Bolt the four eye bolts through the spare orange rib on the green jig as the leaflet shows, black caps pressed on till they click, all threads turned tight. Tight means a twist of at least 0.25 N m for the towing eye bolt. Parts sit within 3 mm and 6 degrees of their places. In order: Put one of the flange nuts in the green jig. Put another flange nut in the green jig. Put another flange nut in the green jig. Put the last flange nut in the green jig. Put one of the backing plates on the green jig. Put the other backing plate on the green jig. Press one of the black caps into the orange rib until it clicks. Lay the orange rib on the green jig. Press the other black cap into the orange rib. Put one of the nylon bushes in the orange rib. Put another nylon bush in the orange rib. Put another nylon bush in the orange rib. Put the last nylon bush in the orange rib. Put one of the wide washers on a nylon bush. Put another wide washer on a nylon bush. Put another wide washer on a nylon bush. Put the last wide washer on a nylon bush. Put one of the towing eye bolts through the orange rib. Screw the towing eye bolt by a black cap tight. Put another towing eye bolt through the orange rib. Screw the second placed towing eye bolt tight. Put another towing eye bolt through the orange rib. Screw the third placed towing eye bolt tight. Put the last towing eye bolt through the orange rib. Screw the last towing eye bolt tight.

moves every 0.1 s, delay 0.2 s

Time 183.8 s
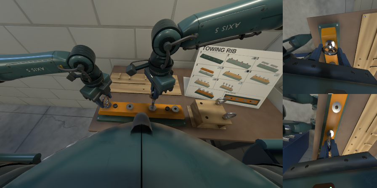C552 R517579305500600499461500592009e589506299 L462595308500600499540501592048e390538288 E500552

hold
hold
hold
R500510500 L500501500500523500500
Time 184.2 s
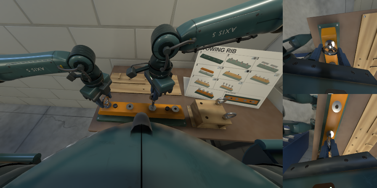C552 R517581305500600499461500592009e589507299 L462595308500600499540501592048e390538288 E500552

R500521500 L500501500500546500500e499497500
R500527499 L500501500500557500500
R500525499 L500501500500558500500
R500519500 L500501500500557500500
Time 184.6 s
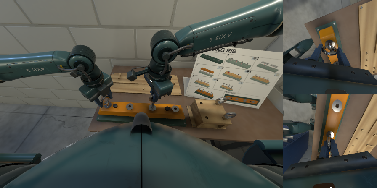C552 R517587305500600499461500592009e588510301 L462595308499600499574501567048e390538288 E500552

R500512500 L500501500500557500500
R500507500 L500501500500558500500e499499500
R500503500500504500500 L500501500500558499500
R500501500500523500500e497494499 L500501500500557499500
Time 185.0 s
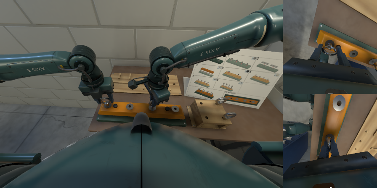C552 R517594305500600499461500592009e587513303 L462595308499600499599501490048e390538288 E500552

R500501500500544500500 L500501500500558500500
R500501500500554500500 L500501500500557500500
R500501500500555500500e495491498 L500501500500557500500e499499499
R500501500500556500500 L500501500500558499500
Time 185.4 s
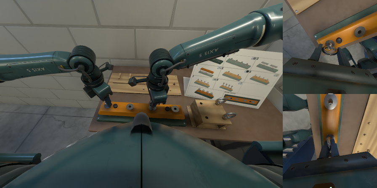C552 R517595305500600500492500600009e586512302 L462595308499600499567500426048e390538288 E500552

R500501500500557500500 L500501500500554500500
R500501500499557500500e494490497 L500501500500534500500
R500501500499556500500 L500501500500513500500
R500501499500556500500
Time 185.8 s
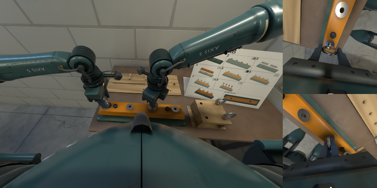C552 R517595305500600500575500566009e584507301 L462595308499600499485499401048e390538288 E500552

R500501499500557500500
R500501499499556500500e492488496
R500501500499556500500
R500501499499557500500
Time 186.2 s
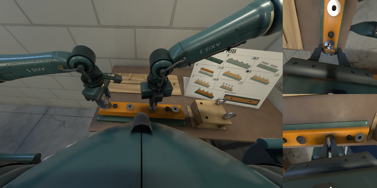C552 R517595305500600501600500491009e581502299 L462595308499600499479499402048e390538288 E500552

R500501499499553500500
R500501499499534500500
hold
R499501500
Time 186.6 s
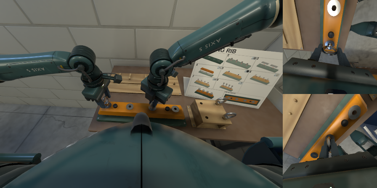C552 R517595305500600500565500424009e579497298 L462595308499600499479499402048e390538288 E500552

R499501500500500500500
hold
hold
R500500500500476500540 L500501500500476500510e499498500
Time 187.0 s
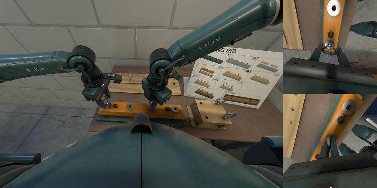C552 R517595305500600500561500421009e578497298 L462595308499600499479499402048e390538288 E500552

R500499500500453500540 L500501500499453500500
R500499500500443500540 L500501500500443500500
R500500501500443500538 L500500500500442500500
R500500501500443500500 L500499500500442500500e499499500
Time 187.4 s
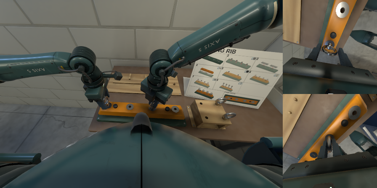C552 R517595305500600500589500454024e581501299 L462596308500600498522499403058e390539288 E500552

R500500500500442500500e506510502 L500500500500442500500
R500500500500442500500 L500500500500442500500
R500500500500443500500 L500500500500443500500
R500500500500442500500 L500500500499443500500e499499500
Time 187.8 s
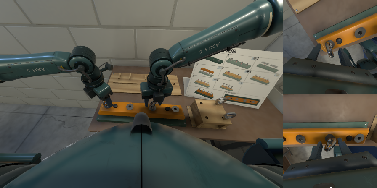C552 R517594305500600500597500525056e583505300 L462595308500600499582500443058e390538288 E500552

R500500500500443500460 L500500500499443500460
R500500500500443500460 L500500500500443500460
R500500500500443500460e504509502 L500500500500443501460
R500500500500442500500 L500500500500442500460
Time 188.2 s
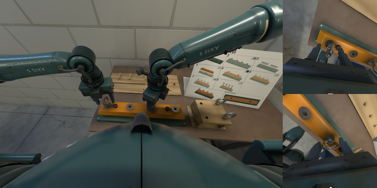C552 R517595305500600500537500593058e586511302 L462596308500600499595501533051e389539288 E500552

R500500500499450500500 L500500500500450500463e499498500
R500501500499489500500 L500501499500489500500
R500500501500531500460e497493498 L500501500500531500500
R500500500500553500460 L500500500500553500500
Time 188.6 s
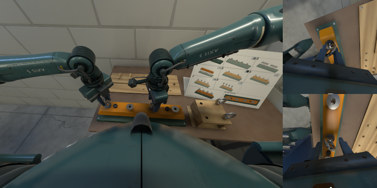C552 R517594305500600499466501594050e587513303 L462595308500600499549501587015e390538288 E500552

R499500500500557500464 L500500500500557500500
R500500500500558500500e495490498 L500500500500558500500e500498500
R500500500500558500500 L500500500500558500500
R500500500500557500500 L500500500500557500500
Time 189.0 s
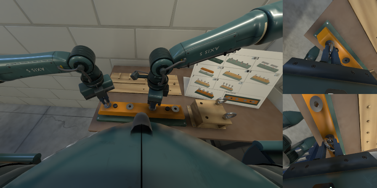C552 R517594305500600500538500592015e585509302 L462595308500600499595501531009e390538288 E500552

R500500500500558500500e494490497 L500500500500558500500
R500500500500557500500 L500500500500557500500
R500500499500558500500 L500500500500558499500e499498500
R500500499500557500500e492486495 L500500500500557499500
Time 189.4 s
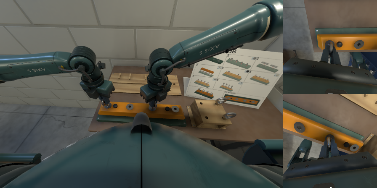C552 R517595305500600500590500543009e584506301 L462596308499600499591500460009e390538288 E500552

R500500499500557500500 L499500500500557500500
R500500500499558500500 L499500500501558500500
R500500500499550500540 L500500500500550500540
R499500500499511500540 L500500500500511500540
